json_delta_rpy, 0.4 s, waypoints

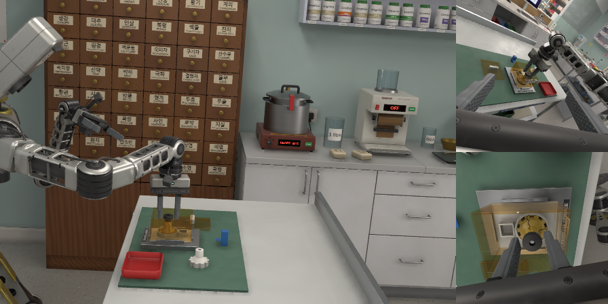R 506 -280 930, 0 1 -100, -99 16 0, 37. L 388 26 1113, 48 -84 -24, -75 -54 38, 110. Camera 3 -1825 1540, 39 89 -24, 92 -39 7

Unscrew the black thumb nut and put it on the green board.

{"right": {"position": {"x": 0.0, "y": 0.2, "z": -0.1}, "rotation": {"roll": 0.0, "pitch": -0.1, "yaw": -13.8}, "grip": 0.00}, "left": {"position": {"x": 0.2, "y": -0.1, "z": 0.2}}}
